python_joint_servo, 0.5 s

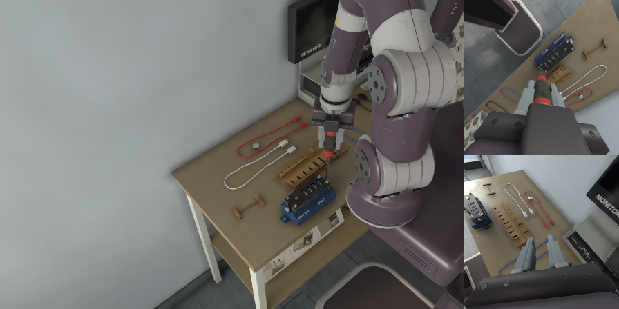R joints 27 9 55 106 99 46 -11, 409 -192 218, 52 53 -67, 84 -45 29, 26. L joints -27 6 33 124 0 17 154, 293 72 228, 1 0 -100, 80 60 0, 30. Torso joints 814. Base. Camera -156 618 940, 60 -34 -73, -59 -80 -11
right.servo_j([0.476, 0.156, 0.969, 1.853, 1.720, 0.794, -0.190])
right.gripper.move(0.026)
left.servo_j([-0.467, 0.097, 0.571, 2.162, -0.002, 0.302, 2.689])
left.gripper.move(0.030)
torso.move(0.814)
base.move(0.000, 0.000, 0.000)

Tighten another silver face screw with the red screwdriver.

left.servo_j([-0.476, 0.099, 0.580, 2.166, -0.008, 0.287, 2.757])
left.gripper.move(0.000)
